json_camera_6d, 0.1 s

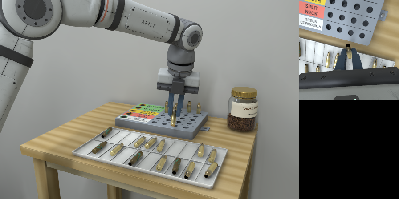R 71 34 803, -7 88 47, 99 12 -8, 12. Camera 355, 0 -96 -29
{"arm": {"position": [0.071, 0.034, 0.803], "rotation": [0.130, -0.457, 0.880, 0.989, 0.123, -0.082], "gripper": 0.012}}

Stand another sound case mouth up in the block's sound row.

{"arm": {"position": [0.090, 0.023, 0.838], "rotation": [0.083, -0.607, 0.790, 0.995, 0.101, -0.027], "gripper": 0.009}}
